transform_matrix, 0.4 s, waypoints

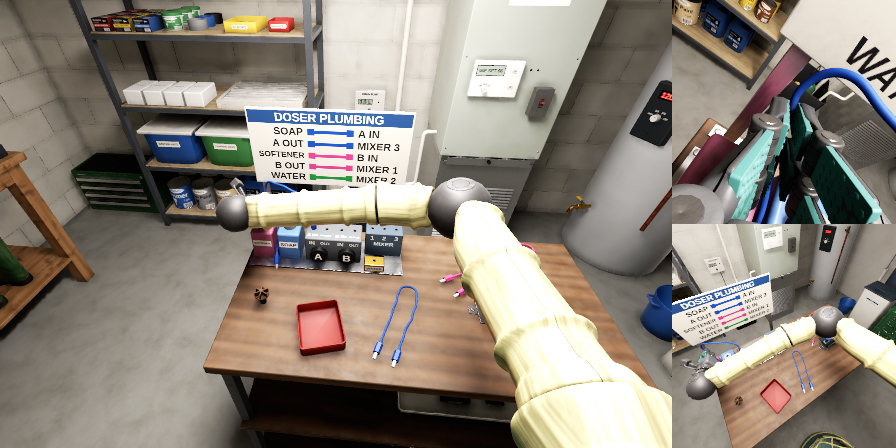R 955 48 170, 84 -26 -48, -12 -94 31, 5. Camera 135 -15 732, 76 -13 -63, -17 -98 0
matrix: 0.531 -0.118 0.839 0.955 0.205 -0.943 -0.263 0.048 0.822 0.312 -0.476 0.170; gripper: 0.005

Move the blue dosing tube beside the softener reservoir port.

matrix: 0.517 -0.124 0.847 0.949 0.208 -0.942 -0.265 0.048 0.830 0.313 -0.461 0.175; gripper: 0.000
